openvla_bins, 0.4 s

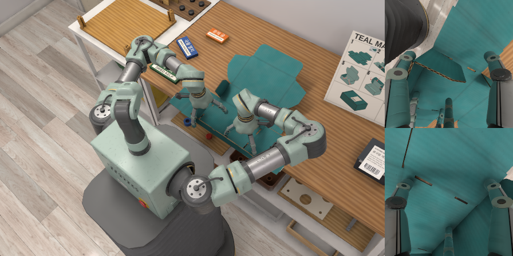R 213 41 1557, 12 55 82, -66 66 -35, 142, tips 0 -82 147, 71 41 147, -71 40 146. L 57 -71 1614, 23 44 87, -34 -80 49, 142, tips 0 82 147, 69 -38 148, -71 -41 147. Base. Camera 1346, -12 -55 -83

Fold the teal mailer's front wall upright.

128 128 128 128 128 128 240 128 128 128 128 128 128 128 129 129 127 134 133 126 127 129 255 128 128 128 128 126 128 128 128 128 128 128 128
